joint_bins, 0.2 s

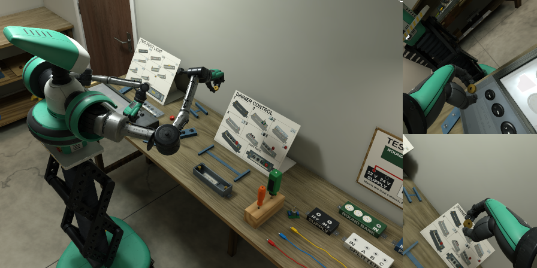R joints 71 61 -51 99 64 -60 12, 594 -281 1289, 35 -3 -94, 88 34 32, 18, tips 15 29 124, 23 62 125, 7 63 125, -10 43 56, -22 42 51. L joints 56 30 -74 77 88 -107 -133, 378 147 949, 1 0 -100, 100 0 1, 25, tips 16 -27 124, 24 -67 125, 6 -67 125, -10 -42 56, -22 -42 51. Torso joints 428. Base. Camera -494 -1367 2232, 53 57 -62, 74 -67 2

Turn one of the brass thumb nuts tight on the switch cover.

128 128 128 128 128 128 128 7 128 128 128 128 128 128 128 128 128 128 128 128 128 128 128 128 128 128 128 128 128 128 103 128 130 128 128 125 128 128 125 128 128 129 130 128 129 130 128 128 128 128
